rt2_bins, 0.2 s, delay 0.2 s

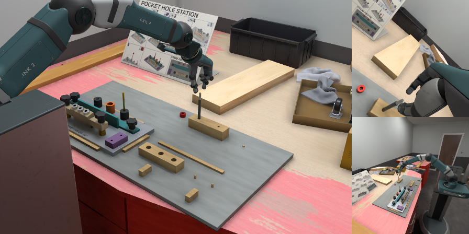R -25 -725 168, 0 0 -100, -13 -99 0, 12, tips 15 27 124, 16 65 125, 7 44 74. Base. Camera -736 309 779, 53 -68 -50, -78 -62 1

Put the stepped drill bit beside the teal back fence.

0 128 128 111 127 128 126 222 128 128 128 128 128 128 128 128 128 128 128 128
